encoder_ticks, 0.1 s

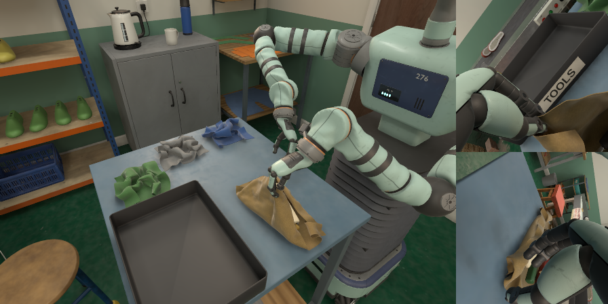R joints 81 76 -88 129 59 -32 9, 453 -135 69, 42 -1 -91, 12 99 5, 37, tips 13 14 104, 18 63 105, 3 64 106. L joints 61 12 -26 92 45 -110 71, 612 22 127, 14 -2 -99, -98 12 -14, 0, tips 10 -35 105, 18 -39 104, 4 -40 106. Torso joints 201. Base. Camera 935 335 576, -41 -68 -60, -85 52 -1
2970,2913,1052,3517,2724,1684,2155,37,13,14,104,18,63,105,3,64,106,2738,2182,1758,3092,2564,793,2860,0,10,-35,105,18,-39,104,4,-40,106,201,0,0,2048

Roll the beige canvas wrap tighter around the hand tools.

2962,2904,1084,3516,2730,1644,2257,27,13,19,104,18,60,105,3,61,105,2746,2222,1761,3068,2615,887,2739,0,15,-58,95,15,-25,97,4,-32,101,201,0,0,2048
